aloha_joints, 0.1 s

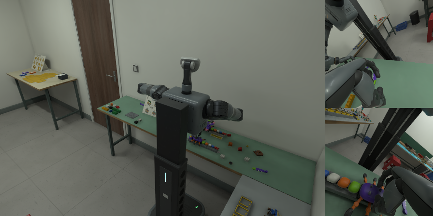R joints 61 22 -91 70 -73 77 63, 342 35 845, -1 -3 -100, -98 18 1, 10, tips 18 26 108, 25 61 109, 6 44 75, -13 41 67. L joints 26 78 -42 72 115 -98 -133, 397 520 923, -2 -2 -100, 59 81 -3, 14, tips 18 -25 108, 26 -67 109, 6 -44 75, -13 -40 67. Torso joints 760. Base. Camera -986 -601 1889, 70 54 -46, 61 -79 0
[0.461, 1.367, -0.736, 1.254, 2.008, -1.704, -2.314, 0.14, 0.018, -0.025, 0.108, 0.026, -0.067, 0.109, 0.006, -0.044, 0.075, -0.013, -0.040, 0.067, 1.058, 0.381, -1.581, 1.219, -1.272, 1.340, 1.106, 0.10, 0.018, 0.026, 0.108, 0.025, 0.061, 0.109, 0.006, 0.044, 0.075, -0.013, 0.041, 0.067, 0.760, 0.000, 0.000, 0.000]

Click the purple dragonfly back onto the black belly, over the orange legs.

[0.461, 1.366, -0.736, 1.254, 2.008, -1.705, -2.315, 0.14, 0.018, -0.025, 0.108, 0.026, -0.067, 0.109, 0.006, -0.044, 0.075, -0.013, -0.040, 0.067, 1.055, 0.391, -1.579, 1.231, -1.276, 1.332, 1.103, 0.05, 0.018, 0.030, 0.108, 0.025, 0.056, 0.109, 0.006, 0.044, 0.075, -0.013, 0.041, 0.067, 0.760, 0.000, 0.000, 0.000]
